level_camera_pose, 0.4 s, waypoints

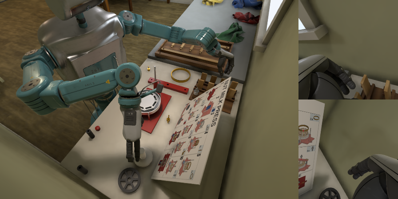R -68 484 218, 0 100 1, -9 1 -100, 96, tips 15 -12 123, 21 105 125, 4 106 125. L 353 563 612, 13 94 -32, -92 -1 -38, 19, tips 15 -30 124, 22 -64 126, 4 -64 125. Base. Camera 1482, -5 78 63, 100 6 0
R483621304500600501491501400096t500500500i500500500m500500500 L588641403513594468408499462019t500500500i500500500m500500500 B500500500

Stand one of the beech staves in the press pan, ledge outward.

R483621304500600500487500401096i500501499 L601646399534591475442500418018
